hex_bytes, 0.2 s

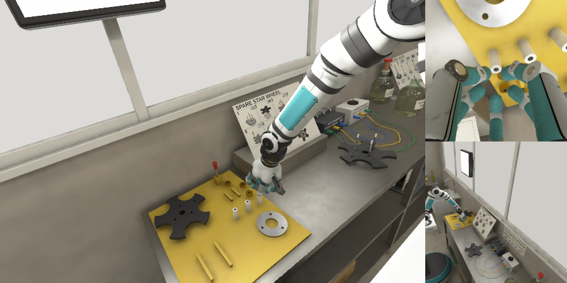R 95 560 612, -17 95 26, -72 -31 62, 32, tips 0 -24 146, 23 -7 146, 14 20 146, -14 19 147, -23 -7 147. Base. Camera 1489, -8 48 87, 99 16 0

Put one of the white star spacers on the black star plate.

7F98158B67DB7FB801CB0800800800800800800800800800800800800800800800800800800
